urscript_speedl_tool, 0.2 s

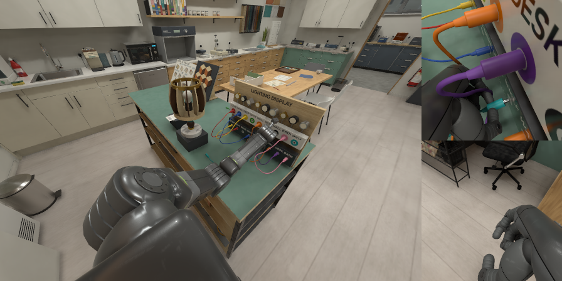R 694 488 -50, 14 85 51, 83 17 -53, 15, tips 17 26 106, 17 68 108, 6 43 74, -10 40 66, -22 39 60. L 281 566 600, 49 87 12, 61 -24 -75, 1, tips 17 -35 107, 18 -56 109, 6 -45 62, -10 -43 56, -22 -42 51. Base. Head 52 40. Camera 615, 0 65 76, 100 0 0

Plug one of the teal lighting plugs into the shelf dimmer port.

speedl(in_tool([0.000, 0.000, 0.000, 0.00, 0.00, 0.00]), a=5) # right
rq_move(215) # right
set_thumb([0.000, 0.000, 0.000]) # right
set_index([0.000, 0.000, 0.000]) # right
set_middle([0.000, 0.000, 0.000]) # right
set_ring([0.000, 0.000, 0.000]) # right
set_little([0.000, 0.000, 0.000]) # right
speedl(in_tool([0.020, 0.002, -0.012, 0.00, 0.00, 0.00]), a=5) # left
rq_move(254) # left
set_thumb([0.000, 0.000, 0.000]) # left
set_index([0.000, 0.000, 0.000]) # left
set_middle([0.000, 0.000, 0.000]) # left
set_ring([0.000, 0.000, 0.000]) # left
set_little([0.000, 0.000, 0.000]) # left
set_base([0.000, 0.000, 0.00])
set_head([0.00, 0.00])
